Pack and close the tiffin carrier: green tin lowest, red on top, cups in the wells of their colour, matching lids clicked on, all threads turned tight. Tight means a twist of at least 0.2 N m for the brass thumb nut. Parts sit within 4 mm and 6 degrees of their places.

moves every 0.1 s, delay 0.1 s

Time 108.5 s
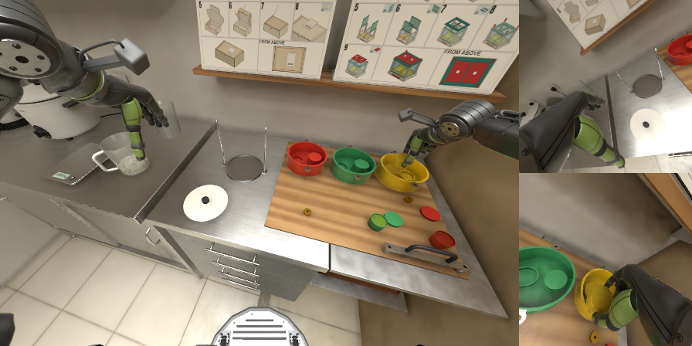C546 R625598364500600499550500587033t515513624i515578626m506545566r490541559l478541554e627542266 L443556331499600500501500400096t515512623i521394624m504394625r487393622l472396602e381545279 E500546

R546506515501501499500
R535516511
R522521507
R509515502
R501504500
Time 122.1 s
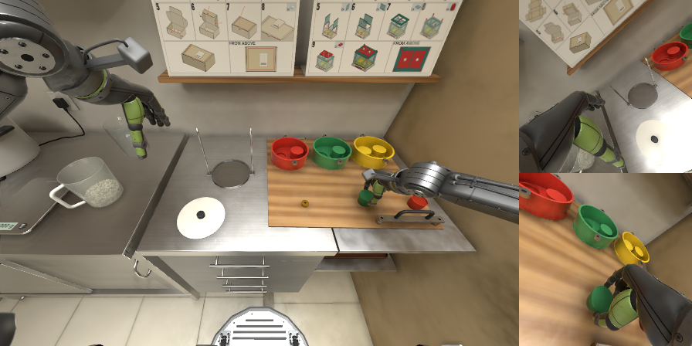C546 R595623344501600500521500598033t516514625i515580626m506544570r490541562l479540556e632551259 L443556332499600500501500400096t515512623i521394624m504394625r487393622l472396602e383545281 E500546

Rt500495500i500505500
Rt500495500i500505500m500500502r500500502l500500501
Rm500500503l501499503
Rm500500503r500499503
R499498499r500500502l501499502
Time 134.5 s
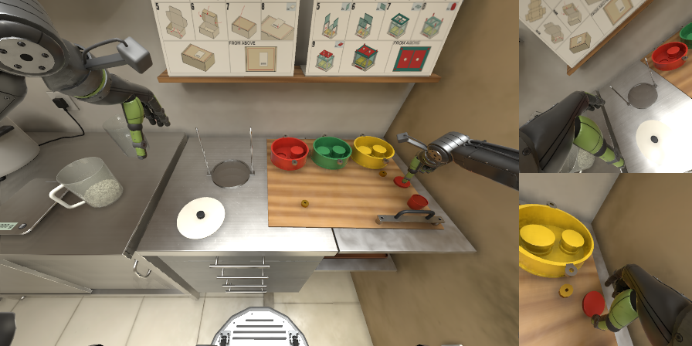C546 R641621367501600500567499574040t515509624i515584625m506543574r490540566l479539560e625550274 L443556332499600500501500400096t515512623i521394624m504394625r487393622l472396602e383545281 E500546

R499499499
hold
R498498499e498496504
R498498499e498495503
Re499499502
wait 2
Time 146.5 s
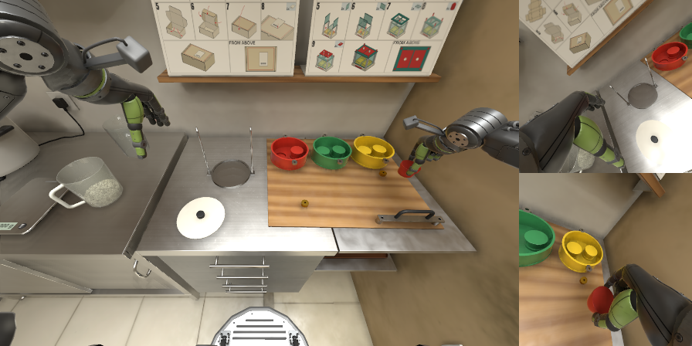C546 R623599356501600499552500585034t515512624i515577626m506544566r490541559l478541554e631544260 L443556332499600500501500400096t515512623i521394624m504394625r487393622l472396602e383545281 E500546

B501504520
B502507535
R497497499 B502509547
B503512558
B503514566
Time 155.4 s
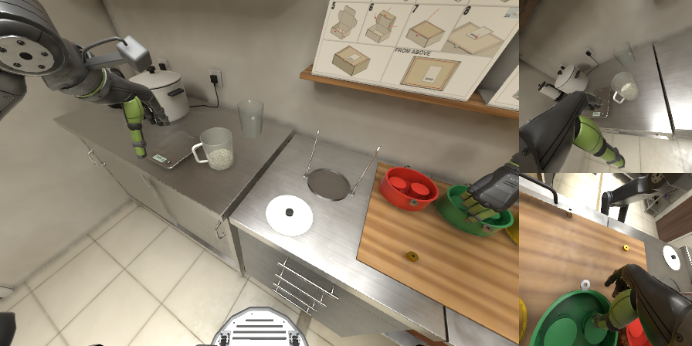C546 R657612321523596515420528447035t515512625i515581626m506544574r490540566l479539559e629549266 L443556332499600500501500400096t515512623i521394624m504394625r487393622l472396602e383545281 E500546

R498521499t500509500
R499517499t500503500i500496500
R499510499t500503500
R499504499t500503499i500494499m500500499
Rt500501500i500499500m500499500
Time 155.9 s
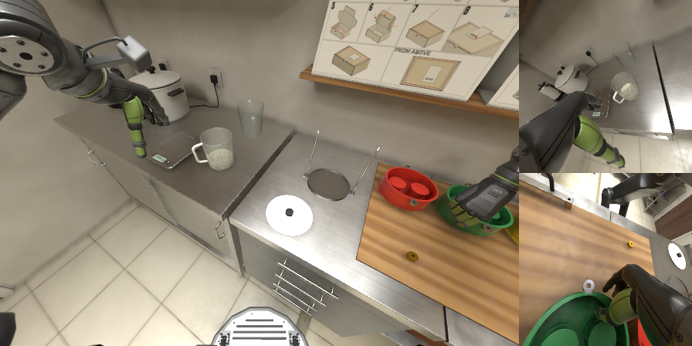C546 R656621321522596515420526447017t515524625i515569626m506544574r490540566l479539559e629552267 L443556332499600500501500400096t515512623i521394624m504394625r487393622l472396602e383545281 E500546

Rt500501500
Rm500500501
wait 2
Rt500505500i500494500
hold
Rt499505500i500494500
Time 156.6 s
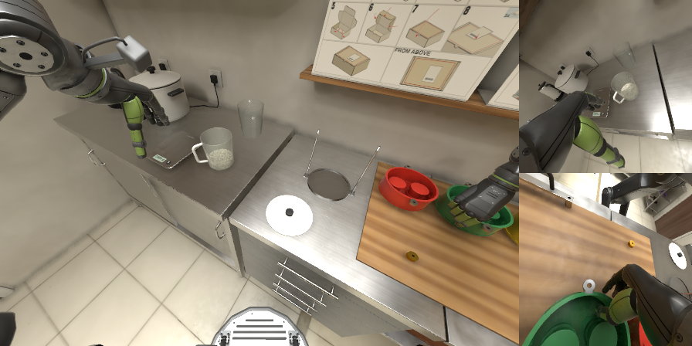C546 R656622321522596515420527447013t515527624i515566626m507543575r490540566l479539559e629552267 L443556332499600500501500400096t515512623i521394624m504394625r487393622l472396602e383545281 E500546

Rt500504500i501494500
Rt500504500i501494500
Rt500505500i501494500
Rt500505500i501493500
Rt500505500i500499499
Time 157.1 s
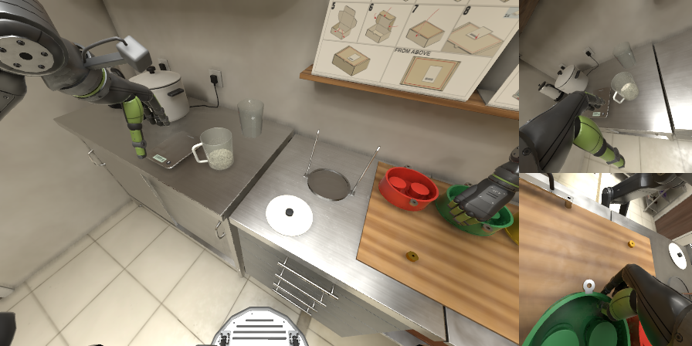C546 R656622321522596515420527447000t515535625i516557626m507543575r490540566l479539559e629552267 L443556332499600500501500400096t515512623i521394624m504394625r487393622l472396602e383545281 E500546

Rt500505500
Rt501509497i502488496m500500499
Rt503524489i505471488m500500497r500501498l500501498
Rt505536479i508459476r500500497l501500497
R498493499t506541475i509458471m500500497r500500497l501501497
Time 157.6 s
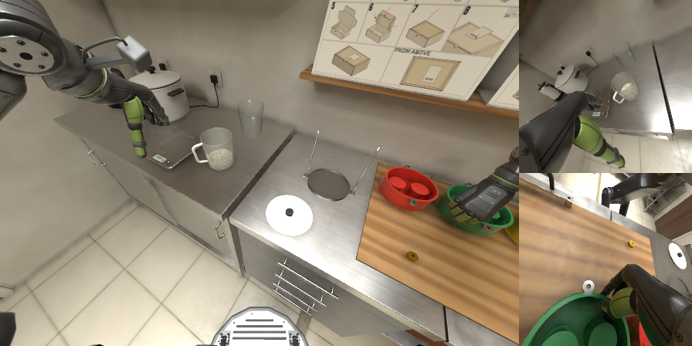C546 R656622321522596515420526447000t515538624i517554626m507544573r490540565l478539559e629552267 L443556332499600500501500400096t515512623i521394624m504394625r487393622l472396602e383545281 E500546

R498485499i509460473m500500497r500500497l501501498
R495480494501501499500i509460472m500500497r500500497l500500498
R488480487501503499500m500500497r500500497l500500498
R483478481501506500500
R482471480500508500500m500500497r500501497l500501498
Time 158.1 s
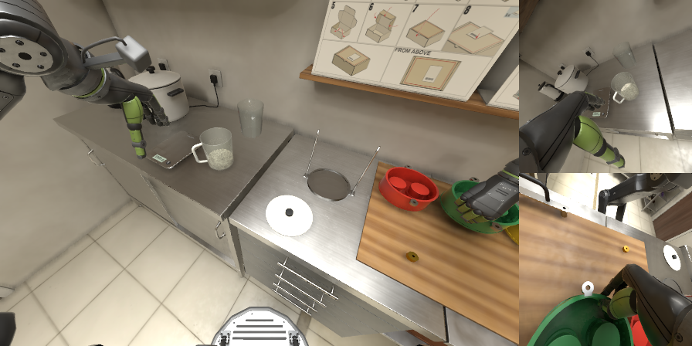C546 R652615317522596514418526449000t514539624i517552626m507544568r490540560l479540554e631550260 L443556332499600500501500400096t515512623i521394624m504394625r487393622l472396602e382545280 E500546

R485463483500510499500
R489458490500511499500m500500497l500501498
R493455494500512500500m500500497r499501498
R495453497500513500500
R495453499500513499500
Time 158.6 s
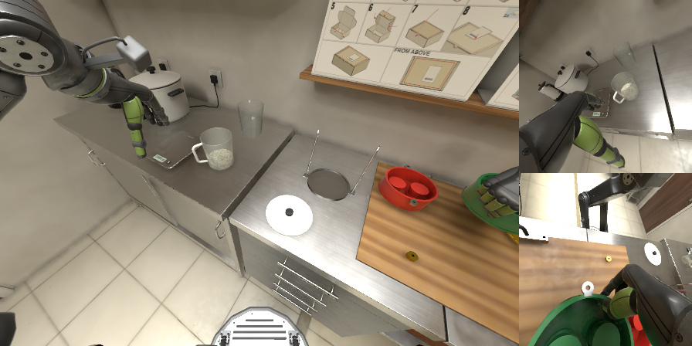C546 R647594310524597509409526467000t514539624i517552626m507544564r490542557l478541552e634549249 L443556332499600500501500400096t515512623i521394624m504394625r487393622l472396602e382545281 E500546

R493454501500513499500m500501499r500501499l500501499
R488456505500514499500e497486507
R482459510500514499500e496482509
R476464516500514499500e495483512
R471471521500515499500e494485514
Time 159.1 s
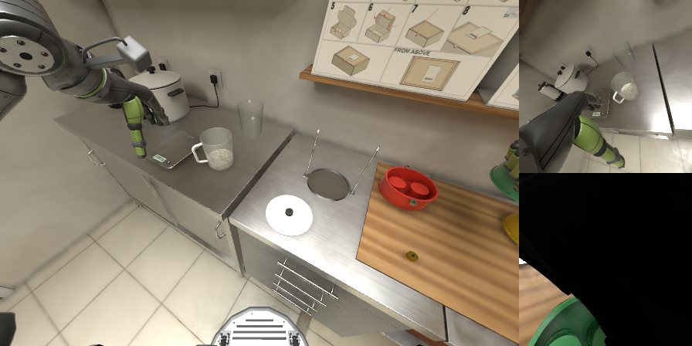C546 R641571313526597502404526491000t514539624i517552626m507545563r490543556l478542551e633543251 L443556332499600500501500400096t515512623i521394624m504394625r487393622l472396602e382545281 E500546

R468479524500515500500
R466486526501515500500
R465491528501515499500
R465495528501515499500
R464497528500515500500
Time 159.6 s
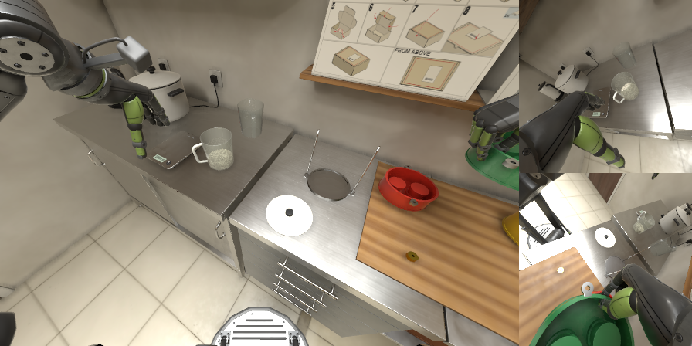C546 R623563328525597494405526519000t514539624i517552626m507545563r490543556l478542551e630537260 L443556332499600500501500400096t515512623i521394624m504394625r487393622l472396602e383545281 E500546

R464498528500515500500
R464498528501515499500e489489518
R464498528501515499500e487487519
R465497528501515499500t508540475i509460473
R465498528501514500500
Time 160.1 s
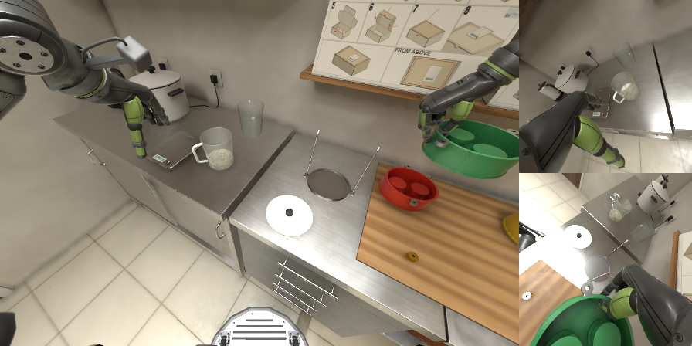C546 R604563344523597487415526545000t514539624i517552626m507545563r490543556l478542551e624531270 L443556332499600500501500400096t515512623i521394624m504394625r487393622l472396602e383545281 E500546

R465498529500514500500
R465498529500514499500
R465497528501514499500
R465498527501513499500e476490524
R466498527500512500500e472489525
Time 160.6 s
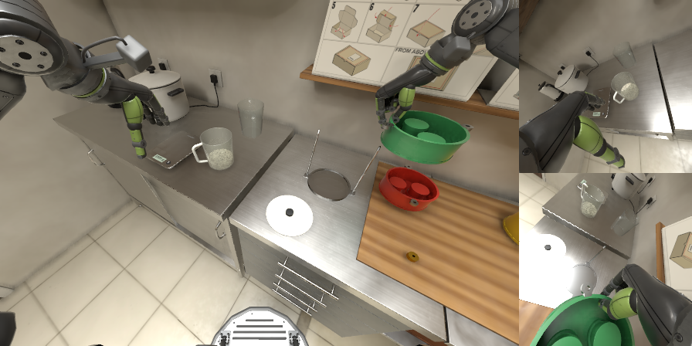C546 R585563360518597482430526566000t514539624i517552626m507545563r490543556l478542551e614527282 L443556332499600500501500400096t515512623i521394624m504394625r487393622l472396602e383545281 E500546

R466497528500512500500
R466498528500512499500
R465498527500511499500
R467498526500510499500
R470498524500508499500
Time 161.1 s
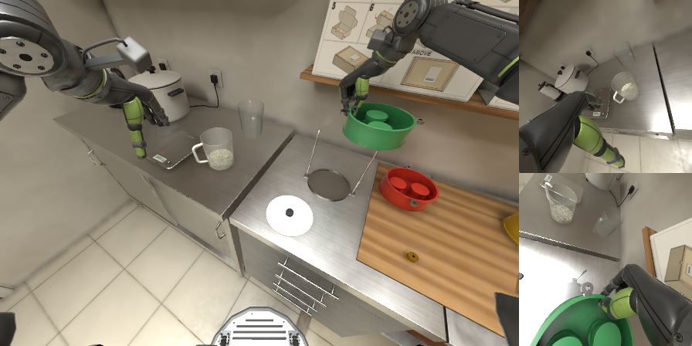C546 R566563375513597478446526580000t514539624i517552626m507545563r490543556l478542551e598524296 L443556332499600500501500400096t515512623i521394624m504394625r487393622l472396602e383545280 E500546

R478498517500506500500
R490499506
R499498499
hold
R501498498500500499500
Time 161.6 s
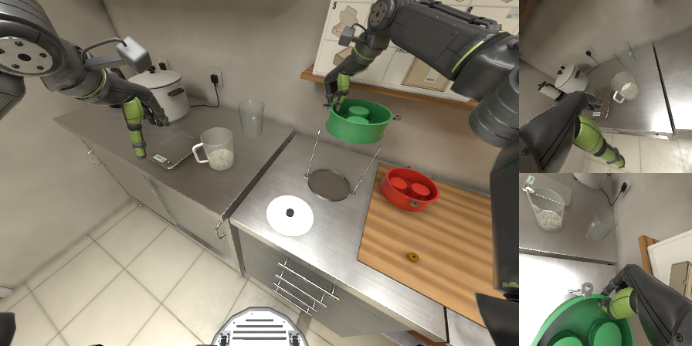C546 R559563382512597477452526584000t514539624i517552626m507545563r490543556l478542551e586524302 L443556332499600500501500400096t515512623i521394624m504394625r487393622l472396602e383545280 E500546

hold
Rt509540475
R500498498
hold
R502498496
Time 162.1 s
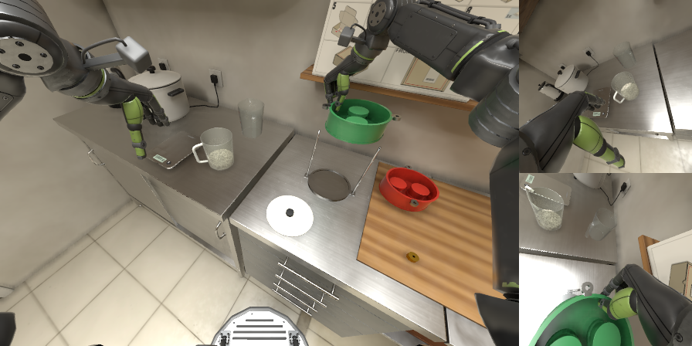C546 R558563382512597477452526584000t515539624i517552626m507545563r490543556l478542551e586524302 L443556332499600500501500400096t515512623i521394624m504394625r487393622l472396602e383545280 E500546

hold
hold
R501498498499500499500
hold
hold
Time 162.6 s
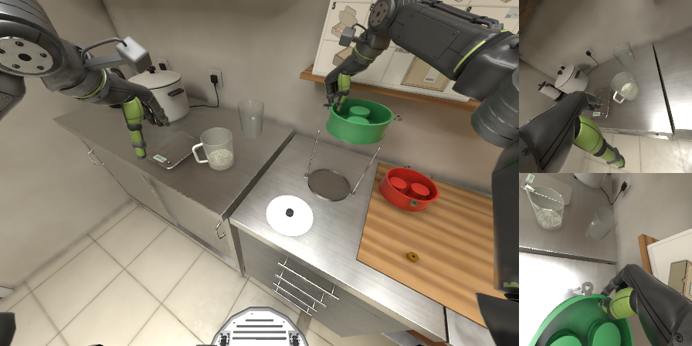C546 R559563381512596477452526584000t515539624i517552626m507545563r490543556l478542551e587524302 L443556332499600500501500400096t515512623i521394624m504394625r487393622l472396602e383545280 E500546

R501504499501504501500
R502509499502509502500e509501495
R503507499501507502500e506500495
R501501499
hold
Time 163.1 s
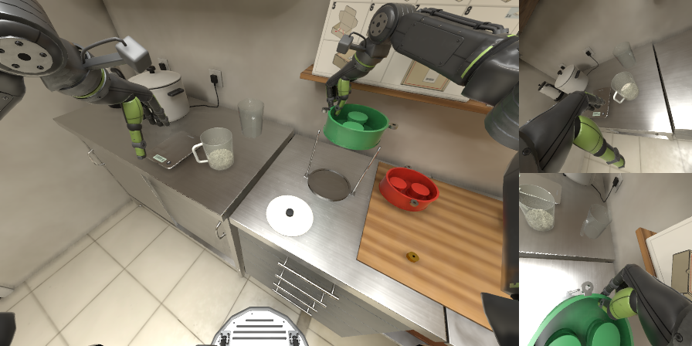C546 R560566382508597478459523588000t515539624i517552626m507545563r490543556l478542551e590524300 L443556332499600500501500400096t515512623i521394624m504394625r487393622l472396602e383545280 E500546

hold
hold
hold
R500508497500500500500
R500518497501500501500
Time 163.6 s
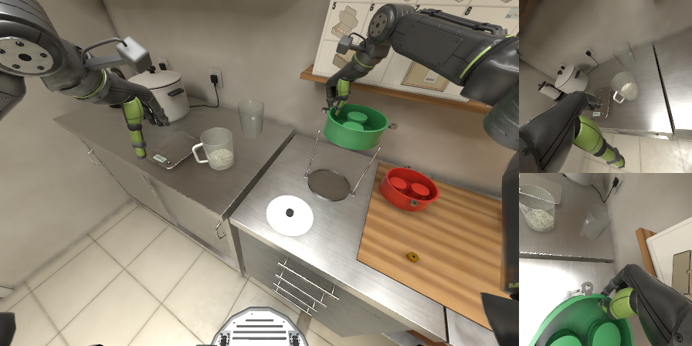C546 R559567382508597478459523588000t515539624i517552626m507545563r490543556l478542551e590524300 L443556332499600500501500400096t515512623i521394624m504394625r487393622l472396602e383545280 E500546

R501523498501500502500
R501521498501500502500
R500514498
R500507498
R499503498
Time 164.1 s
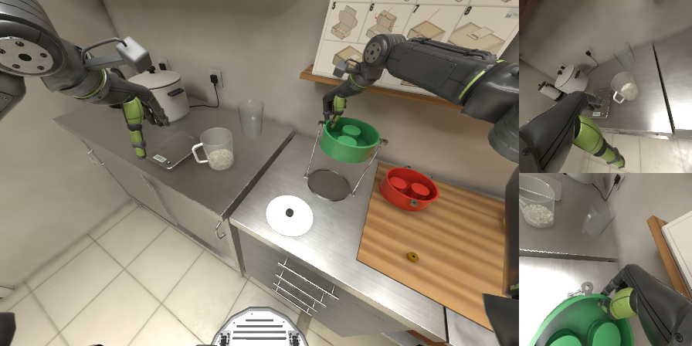C546 R559578382505598480458520588000t515539624i517552626m507545563r490543556l478542551e595529299 L443556332499600500501500400096t515512623i521394624m504394625r487393622l472396602e383545280 E500546

R500502498
R500501498
hold
hold
hold
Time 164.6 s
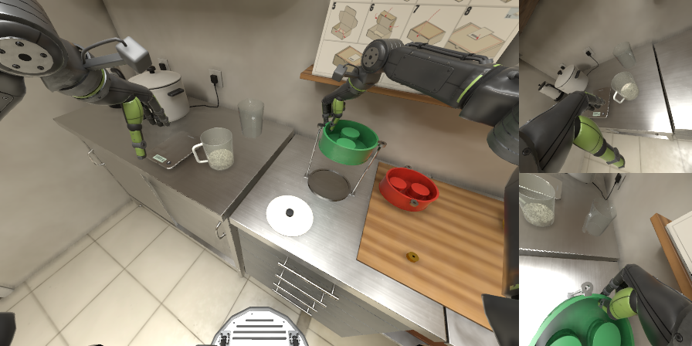C546 R559580382505598480458520588000t515539624i517552626m507545563r490543556l478542551e596530300 L443556332499600500501500400096t515512623i521394624m504394625r487393622l472396602e383545280 E500546

R500500499500501500500
R501502499
R501503499
R500502499500501500500
R500500499
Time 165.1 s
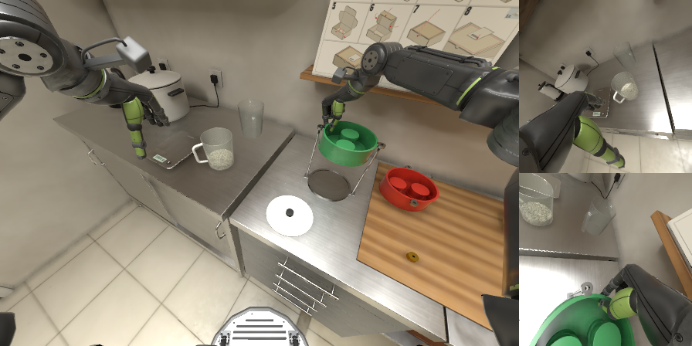C546 R559581382505598481459519589000t515539624i517552626m507545563r490543556l478542551e596531300 L443556332499600500501500400096t515512623i521394624m504394625r487393622l472396602e383545280 E500546

hold
hold
hold
R500501499
R500503499
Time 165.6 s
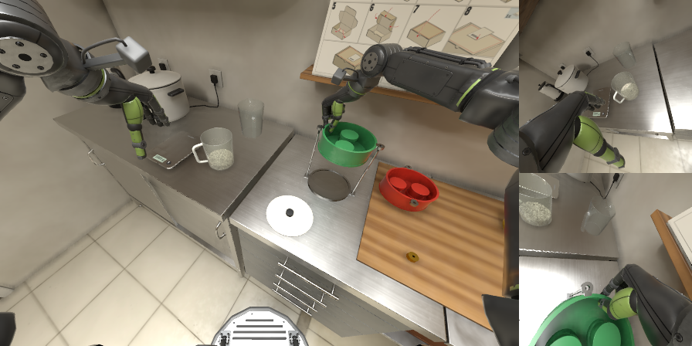C546 R559582382504598481459519589000t515539624i517552626m507545563r490543556l478542551e596531299 L443556332499600500501500400096t515512623i521394624m504394625r487393622l472396602e383545280 E500546

R500504498
R500503498499500499500e497500500
R500501499e495500502
Re496500502
R500498498
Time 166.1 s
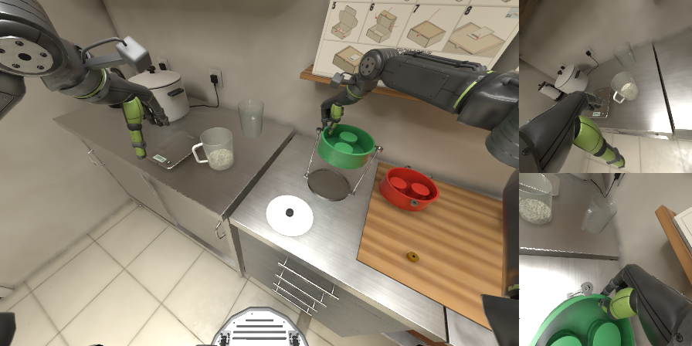C546 R559584382505598481459520589000t515539624i517552626m507545563r490543556l478542551e596532300 L443556332499600500501500400096t515512623i521394624m504394625r487393622l472396602e383545280 E500546

Rt510541475i509461474
R500500498
R500503499499500498500
R500507499498500497500
R500516499498500497500
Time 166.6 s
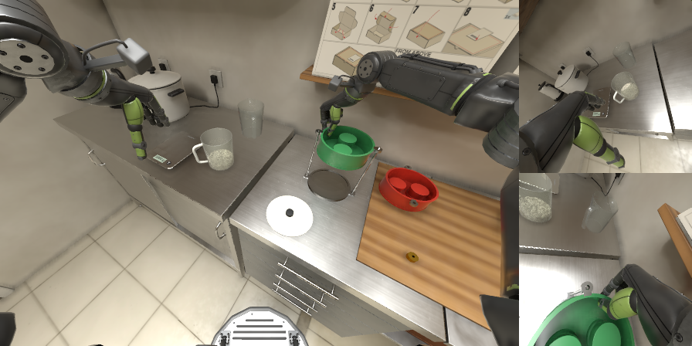C546 R559586382506598480460521589000t515539624i517552626m507545563r490543556l478542551e596532300 L443557332499600500501500400096t515512623i521394624m504394625r487393622l472396602e383545280 E500546

R501526499e497510503
R500531498e499512503
R500529498e499513503
R500528498e499514503
R500528498e498515504
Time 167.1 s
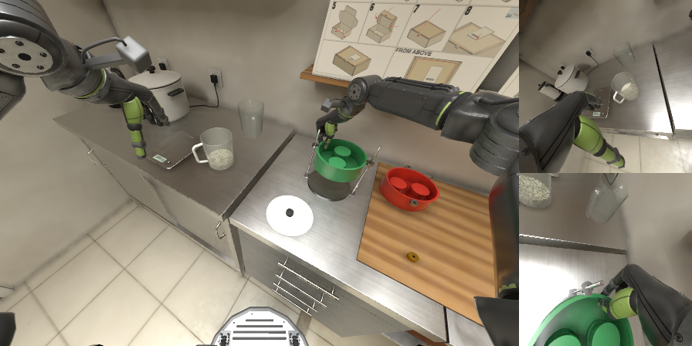C546 R560601382508597479460522589000t515539624i517552626m507545563r490543556l478542551e595537301 L443556332499600500501500400096t515512623i521394624m504394625r487393622l472396602e383545280 E500546

R500529499e497515503
R500530499e495516505
R500529499499500500500e495516504
R500527499e495515503
R499519498e495510503
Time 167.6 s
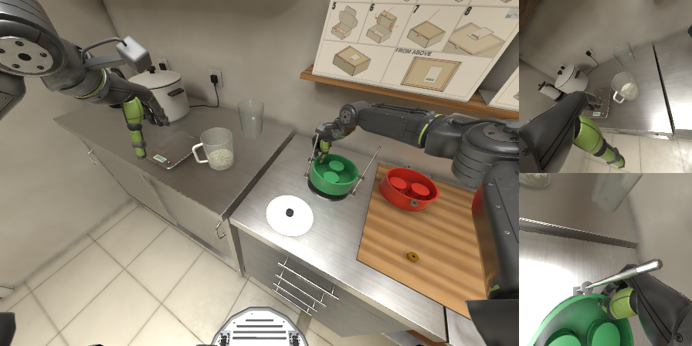C546 R560618382508597479460523589000t515539624i517552626m507545563r490543556l478542551e595546303 L443556332499600500501500400096t515512623i521394624m504394625r487393622l472396602e383545280 E500546

R500511498
R500502499
R500500498
hold
hold
R500501498500500500500t505523491i504478490
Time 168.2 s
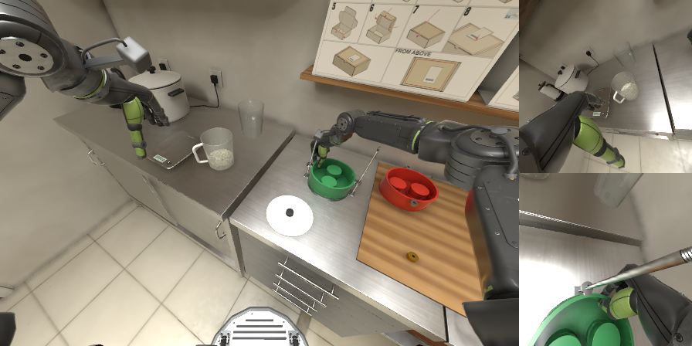C546 R560623383508597479460522589000t515539624i517552626m507545563r490543556l478542551e594548304 L443556332499600500501500400096t515512623i521394624m504394625r487393622l472396602e383545280 E500546

Rt500501500i500500501
Rt500498500i500502500
Rt500497500i499504500
Rt501491499i499511499m500500502r500499502l500499501
Rt500487500i498516499m500497504r500498506l501497503
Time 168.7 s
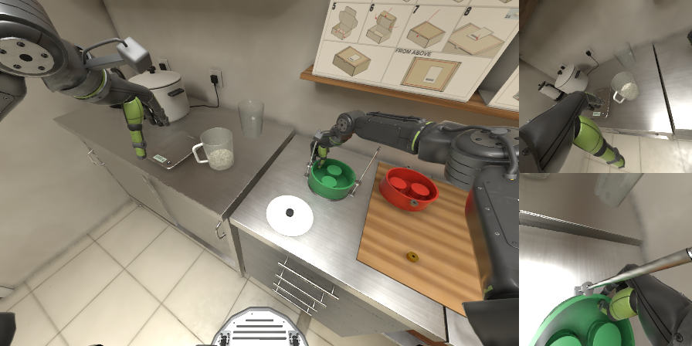C546 R559623382508597479460522589000t515535624i516556626m507545563r490543556l478542551e594549304 L443556332499600500501500400096t515512623i521394624m504394625r487393622l472396602e383545280 E500546

Rt500492500i499511500m500499507r500499505l501498506
Rm500500504r500499503l500499503
Rt500501500i500499500m500500503r500500502l500500502
Rm500500502r500500502l500500502
R501491499i500499500r500500502
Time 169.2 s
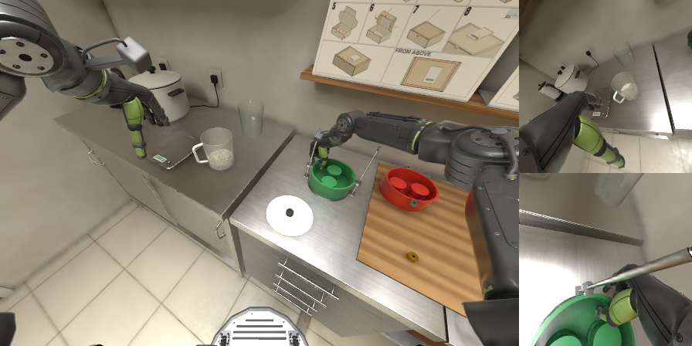C546 R559623382508597479460522589015t515526624i515568625m507543569r490541562l478540556e594549304 L443556332499600500501500400096t515512623i521394624m504394625r487393622l472396602e383545280 E500546

R501476499m500500502r500500502
R500461499500497500500m500500502r500500502l501500502
R499451499500492500500m499500502r500500502
R500447498500485499500m499500502r500500502e496481499
R500445498500478499500
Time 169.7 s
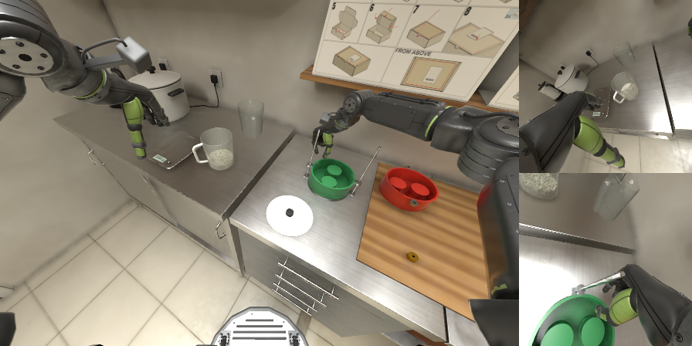C546 R560605382510597480452522585014t515526624i515568625m506543572r490541565l479540559e596543303 L443556332499600500501500400096t515512623i521394624m504394625r487393622l472396602e383545280 E500546

R500445495499473499500m500501502
R502447491499470499500
R504453482499469499500
R507463470499468499500e506486493
R511478460500468498500e520489486
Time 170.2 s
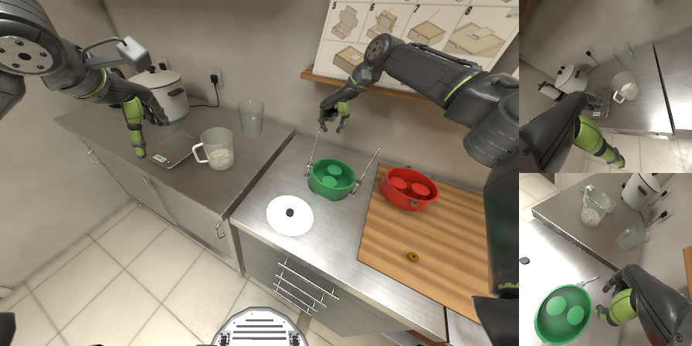C546 R561578377520597487416524548015t515526624i515568625m506544574r490541566l479540559e593534302 L443556332499600500501500400096t515512623i521394624m504394625r487393622l472396602e383545280 E500546

R514495454500468498500e529498481
R515509451499468499500e532508479
R515518452499468499500e530511479
R514524452499469499500e528513479
R514526451499470499500e527514477
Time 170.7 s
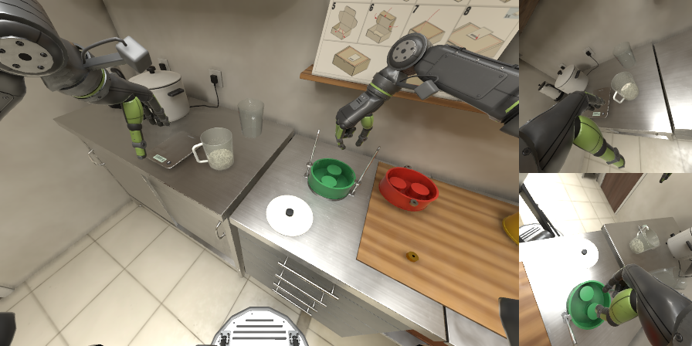C546 R568579353526596503404526491015t515526624i515568625m506544574r490541566l479540559e608534292 L443556332499600500501500400096t515512623i521394624m504394625r487393622l472396602e383545281 E500546

R514526450500472499500e526514475
R514525452500475499500e524513474
R510519463500483499500
R504510482499492500500
R500503495499498500500
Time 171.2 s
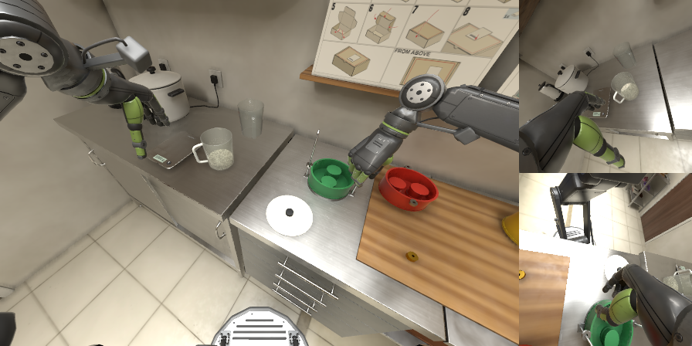C546 R575591332524596515417528452015t515526624i515568625m506544574r490541566l479540559e621540279 L443556332499600500501500400096t515512623i521394624m504394625r487393622l472396602e383545281 E500546

hold
hold
hold
hold
B497495500
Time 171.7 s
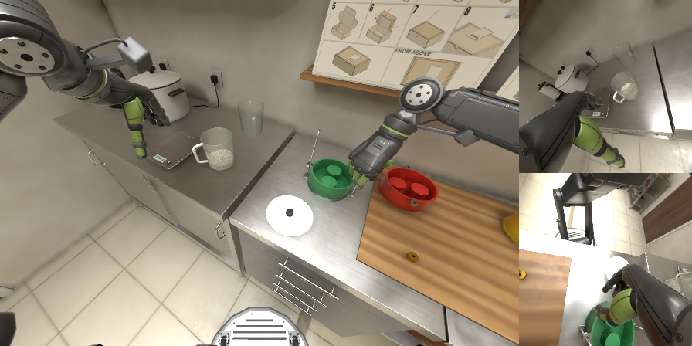C546 R574592332524596514417528451015t515526624i515568625m506544574r490541566l479540559e622541278 L443556332499600500501500400096t515512623i521394624m504394625r487393622l472396602e383545281 E500546

B492486500
B486475500
B480466499
R506500497 B475458499
B471451498
